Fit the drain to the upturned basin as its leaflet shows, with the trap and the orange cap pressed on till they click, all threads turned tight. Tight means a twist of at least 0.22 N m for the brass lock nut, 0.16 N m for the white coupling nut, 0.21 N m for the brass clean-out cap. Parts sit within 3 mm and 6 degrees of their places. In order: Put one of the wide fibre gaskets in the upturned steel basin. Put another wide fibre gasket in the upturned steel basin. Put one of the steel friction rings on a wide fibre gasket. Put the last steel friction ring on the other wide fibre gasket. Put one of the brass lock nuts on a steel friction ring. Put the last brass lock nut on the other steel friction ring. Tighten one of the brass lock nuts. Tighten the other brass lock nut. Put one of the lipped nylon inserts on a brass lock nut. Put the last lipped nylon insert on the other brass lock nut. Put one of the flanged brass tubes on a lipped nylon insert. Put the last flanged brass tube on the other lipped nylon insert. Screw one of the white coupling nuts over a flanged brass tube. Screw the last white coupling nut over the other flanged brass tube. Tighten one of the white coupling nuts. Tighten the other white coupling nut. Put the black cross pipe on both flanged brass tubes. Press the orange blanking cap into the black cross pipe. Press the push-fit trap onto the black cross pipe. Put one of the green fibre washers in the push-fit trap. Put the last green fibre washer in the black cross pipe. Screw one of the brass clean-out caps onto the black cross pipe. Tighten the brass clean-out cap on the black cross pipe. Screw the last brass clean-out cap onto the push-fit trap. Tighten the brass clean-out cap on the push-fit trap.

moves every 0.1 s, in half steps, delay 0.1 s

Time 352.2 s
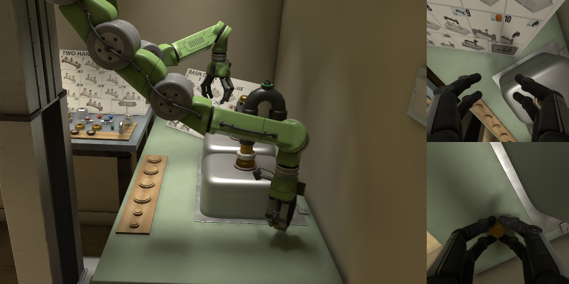C522 R553640466500600500549500587002t519490645i518509646m482509645r482490646e479556465 L508598617500600500584500446058t519537646i518463646m482463647r482537647e443553578

Re508468500 L498486499
hold
R498498499
hold
hold
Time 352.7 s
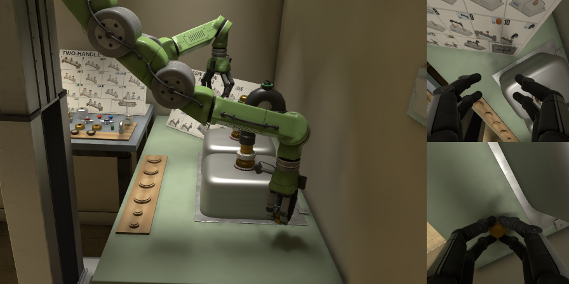C522 R553637466500600500549500587002t519490645i518509646m482509645r482490646e480550465 L508595617500600500584500446058t519537646i518463646m482463647r482537647e443548578

R498484499501476498500
R498468499501448498500
R496446501500426500500
R493422502500408500500
R490402505500400500500
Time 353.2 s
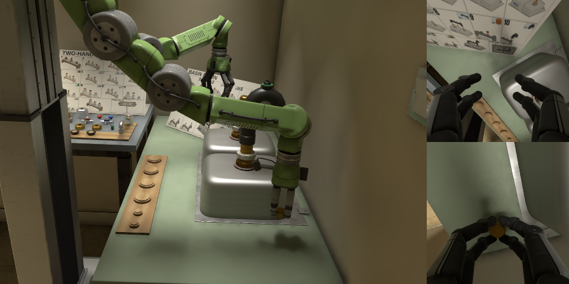C522 R553630466501600500517500599002t519490645i518509646m482509645r482490646e477551465 L508594617500600500584500446058t519537646i518463646m482463647r482537647e443548578

R489390509498398501500
R485386514498398501500
R480388519499398502500
R475390528499398502500
R471394535499398502500
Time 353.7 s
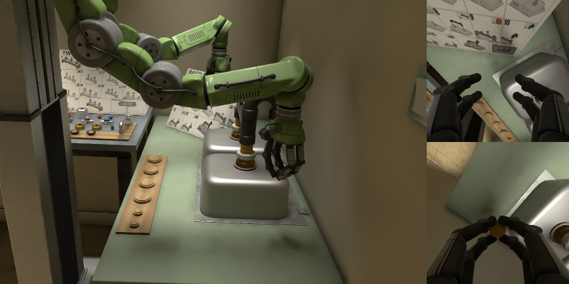C522 R550602469501600500429501571002t519490645i518509646m482509645r482490646e472550466 L508594617500600500584500446058t519537646i518463646m482463647r482537647e443548578

R466398544499396502500
R463404552499398502500
R462408562499398502500
R465412569499398502500
R469416574499398502500
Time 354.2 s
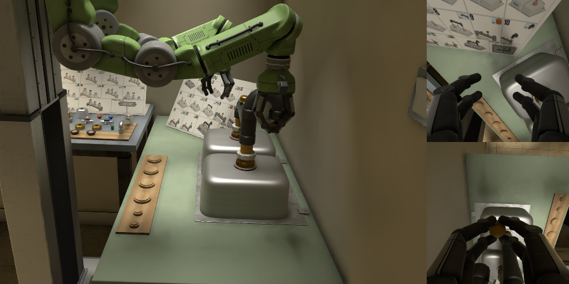C522 R541575482501600500402501482002t519490645i518509646m482509645r482490646e468537471 L508594617500600500584500446058t519537646i518463646m482463647r482537647e443548578

R475418576499396502500
R483420578499398502500
R489424578500398500500
R494438569500398500500
R497456558500402500500e516456530
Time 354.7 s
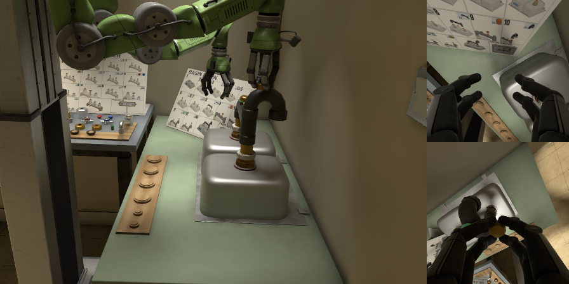C522 R536553503501600500459500409002t519490645i518509646m482509645r482490646e467516480 L508594617500600500584500446058t519537646i518463646m482463647r482537647e443548578

R499480537500418500500 L499498498
R499498518502438501500
R498504506502466501500
hold
hold
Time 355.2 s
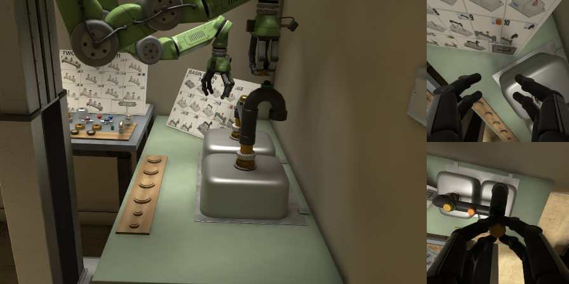C522 R537548513500600500525500403002t519490645i518509646m482509645r482490646e468509484 L508595617500600500584500446058t519537646i518463646m482463647r482537647e443548578

hold
hold
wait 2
R497500495
hold
R497498497
